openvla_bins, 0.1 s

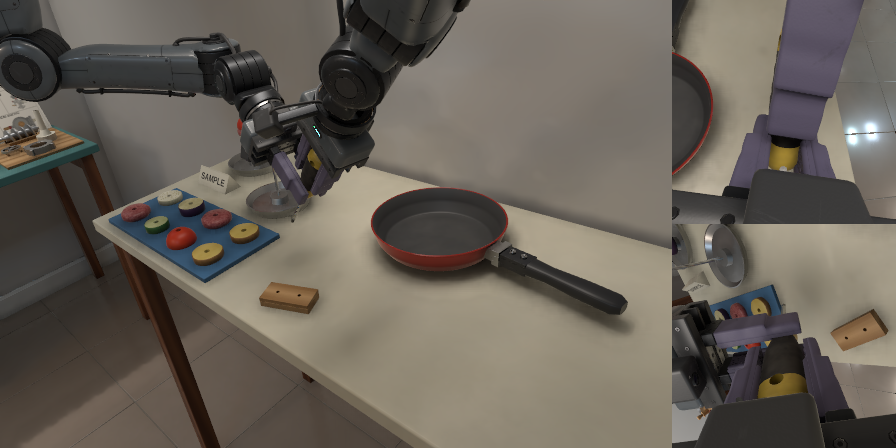R -29 -69 675, -27 42 87, 51 83 -25, 33. L -36 -49 706, 51 82 -25, -82 38 -43, 24. Base. Camera 475, -12 -85 -51

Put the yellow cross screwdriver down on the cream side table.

128 128 128 128 128 128 124 128 128 128 128 128 128 1 128 128 128
